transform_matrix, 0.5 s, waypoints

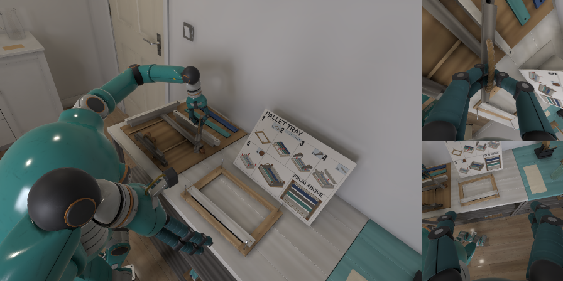R 283 -323 1258, 63 25 -73, 31 -95 -6, 126, tips 0 -75 146, 12 74 147, -12 74 147. L 507 285 988, 23 -8 -97, 91 -32 24, 0, tips 0 3 144, 12 -3 146, -12 -5 145. Base. Camera 220 -587 1683, 28 70 -66, 95 -29 10
right matrix: 0.709 0.315 0.631 0.283 0.194 -0.947 0.255 -0.323 0.678 -0.058 -0.733 1.258; gripper: 0.126; thumb: 0.000 -0.075 0.146; index: 0.012 0.074 0.147; middle: -0.012 0.074 0.147
left matrix: 0.334 0.914 0.232 0.507 0.943 -0.325 -0.077 0.285 0.005 0.245 -0.970 0.988; gripper: 0.000; thumb: 0.000 0.003 0.144; index: 0.012 -0.003 0.146; middle: -0.012 -0.005 0.145
base: 0.000 0.000 0.000

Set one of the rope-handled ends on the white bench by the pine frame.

left matrix: 0.788 0.596 0.155 0.474 0.616 -0.764 -0.194 0.175 0.003 0.248 -0.969 0.978; thumb: 0.000 -0.005 0.140; index: 0.012 0.005 0.142; middle: -0.012 -0.001 0.143
